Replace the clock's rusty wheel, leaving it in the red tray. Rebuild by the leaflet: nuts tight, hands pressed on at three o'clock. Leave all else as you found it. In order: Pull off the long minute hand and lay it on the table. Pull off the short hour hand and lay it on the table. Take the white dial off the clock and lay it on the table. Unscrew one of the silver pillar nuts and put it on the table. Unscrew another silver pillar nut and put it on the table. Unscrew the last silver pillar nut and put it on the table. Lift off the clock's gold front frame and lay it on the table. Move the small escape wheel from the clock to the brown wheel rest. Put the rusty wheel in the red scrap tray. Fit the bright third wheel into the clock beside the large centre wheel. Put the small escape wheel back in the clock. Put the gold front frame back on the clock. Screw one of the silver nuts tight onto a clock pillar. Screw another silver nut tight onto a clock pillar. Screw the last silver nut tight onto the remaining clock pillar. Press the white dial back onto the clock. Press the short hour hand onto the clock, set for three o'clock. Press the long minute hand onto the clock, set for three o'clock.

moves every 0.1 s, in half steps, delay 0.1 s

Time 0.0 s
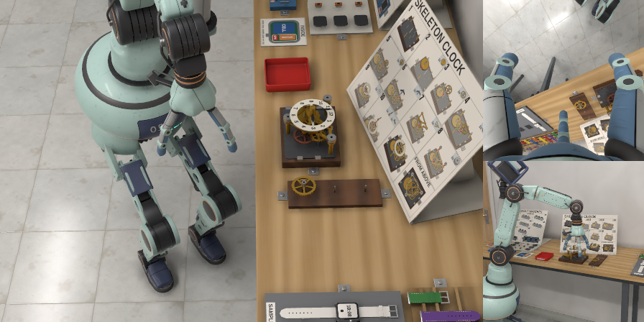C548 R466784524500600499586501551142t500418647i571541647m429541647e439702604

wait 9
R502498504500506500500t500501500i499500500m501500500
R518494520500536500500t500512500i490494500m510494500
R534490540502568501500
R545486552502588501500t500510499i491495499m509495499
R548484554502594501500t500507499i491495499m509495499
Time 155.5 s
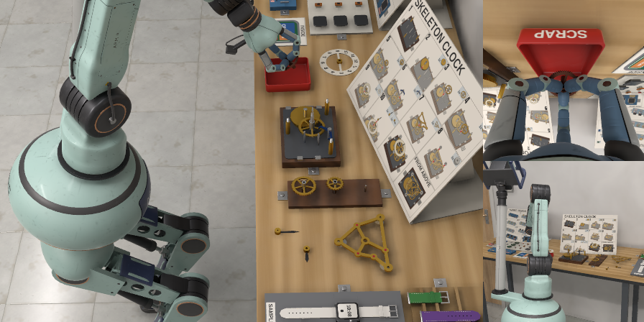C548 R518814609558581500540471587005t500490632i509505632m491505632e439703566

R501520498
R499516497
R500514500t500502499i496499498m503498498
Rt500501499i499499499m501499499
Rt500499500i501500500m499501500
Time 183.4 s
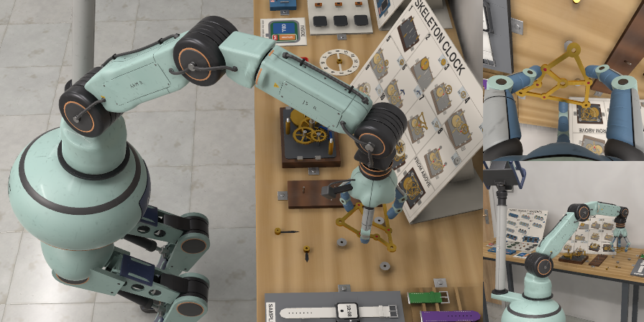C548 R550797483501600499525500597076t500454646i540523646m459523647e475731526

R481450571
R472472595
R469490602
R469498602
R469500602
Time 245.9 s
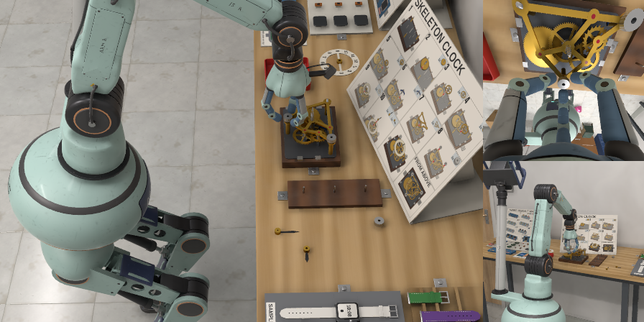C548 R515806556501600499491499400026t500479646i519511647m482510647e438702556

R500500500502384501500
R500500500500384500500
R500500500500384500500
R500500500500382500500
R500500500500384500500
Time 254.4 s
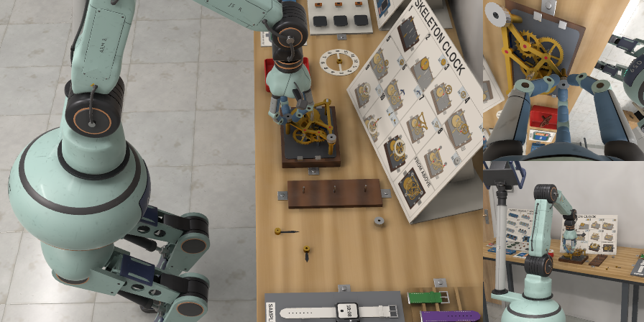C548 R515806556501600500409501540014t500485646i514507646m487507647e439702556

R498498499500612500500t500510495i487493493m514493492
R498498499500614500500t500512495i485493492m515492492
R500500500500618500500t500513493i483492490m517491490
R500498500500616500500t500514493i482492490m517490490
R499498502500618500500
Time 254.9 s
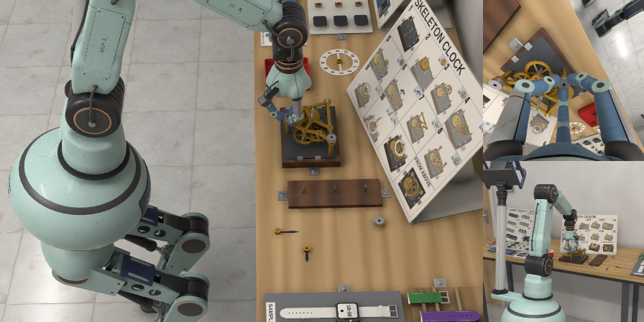C548 R515806556501600500494500600013t500486646i513507646m487507646e438702556

R499498502500618500500
R499498502500618500500
R499498502500616500500
R500498500500616500500
R500500500500616500500i483490490m518492489
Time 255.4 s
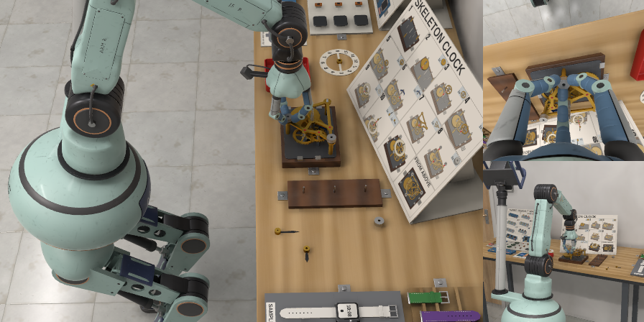C548 R514806556501600499581500558013t500486646i513508646m487506646e438702556

R502500501500618500500
R502498501500618500500
R502498501500618500500
R502498501500618500500
R502498501498616499500
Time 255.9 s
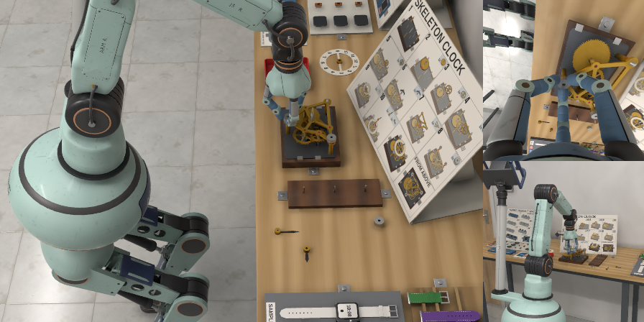C548 R514806556500600499588500452013t500486646i513507646m487506646e439702556

R502500501498616499500
R502498501501616498500
R503498499501616498500
R501500498500616500500
R501498498500618500500
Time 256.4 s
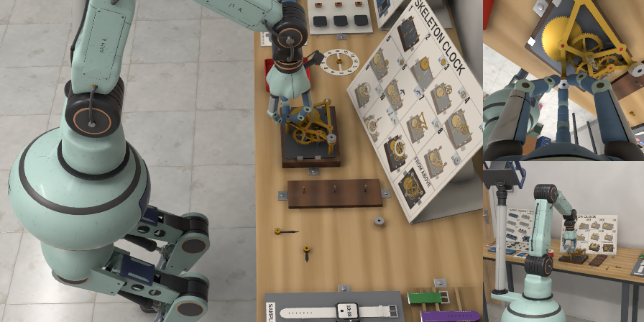C548 R514806556500600500496500400013t500486646i513507646m487507646e439702556

R501498498498618499500
R501500498498618499500
R501500498500616500500i481494489m516489490
R500498500500610500500i480497490m514486490
R500498500500566500500t500511495i482500492m511486492
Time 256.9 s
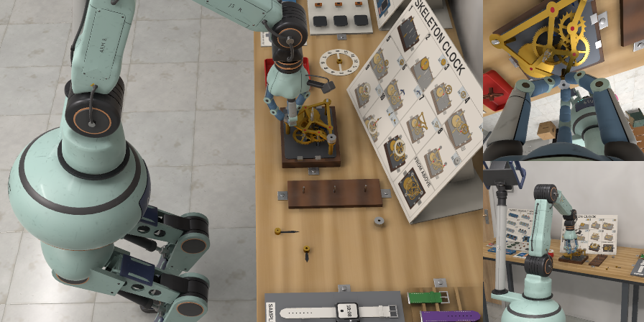C548 R515806556501600500409501459013t500486646i515503645m490511646e439702556

R498498499500526500500t500508496i484503494m508486494
Rt500509496i483503493m508485493
Rt500511495i481503492m510483491
Rt500509496i487497494m509487493
Rt500503498i495500498m504496498
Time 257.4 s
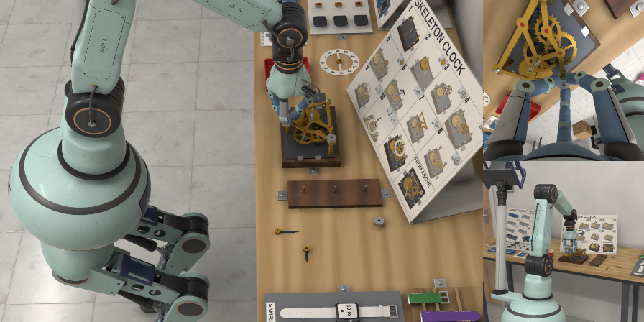C548 R515806556501600500402501478013t500486646i514504646m489510647e438702556

Rt500499500i501500500m500501500
Rt500497500i503502500m497502500
R500500500t500495500i504503500m495503500
Rt500493499i505507500m492502499
Rt500495500i503506501m494500500
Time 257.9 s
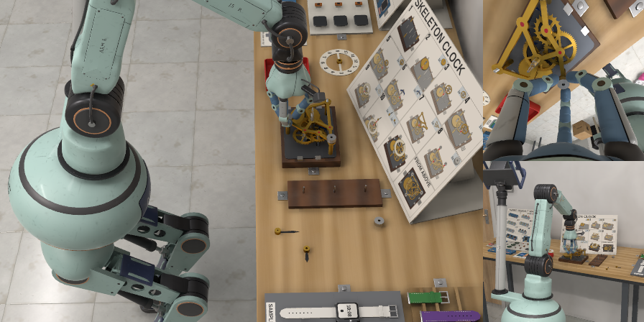C548 R515806556501600500402501478022t500481647i518505646m486512647e438702556

Ri501505501
hold
hold
Rm500499500
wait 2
R504464493500482500500t500499500i501501500m498501500
R513432480500462500500
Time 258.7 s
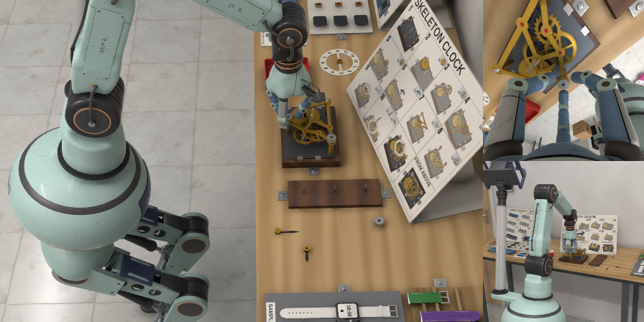C548 R515805556501600500403501477029t500477647i520511647m481511647e437702556

R531438454500442500500
R550466430500430500500
R562486416500424500500
R563498414500424500500
R560500415498424499500
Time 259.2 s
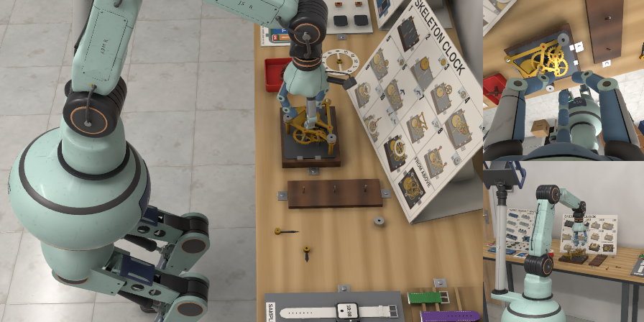C548 R526794539501600500434501425032t500476647i521512647m479512647e447705553

R561500413498424499500
R562502412498424499500
R561502413498424499500
R560500415498422499500
R560502415499422497500
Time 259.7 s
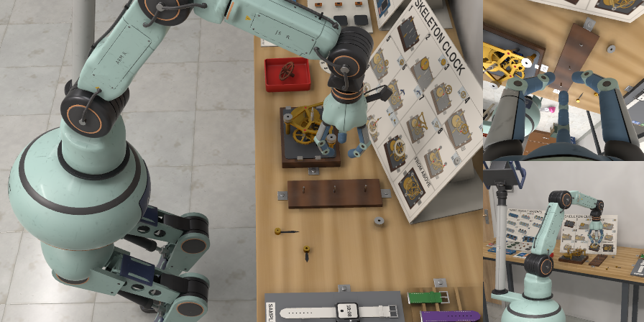C548 R545793513500600500509500400032t500476647i521512647m479512647e465717542

R560510415499424497500
R558524418498424499500
R544554438498424499500
R529582461498424499500
R514588483498430499500
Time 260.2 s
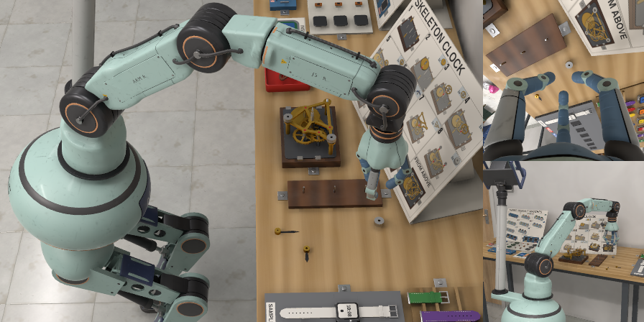C548 R558802495500600500567500426032t500476647i521512647m479512647e480734530

R502578497501442498500
R499546502501466498500
R500514500498488499500
hold
hold
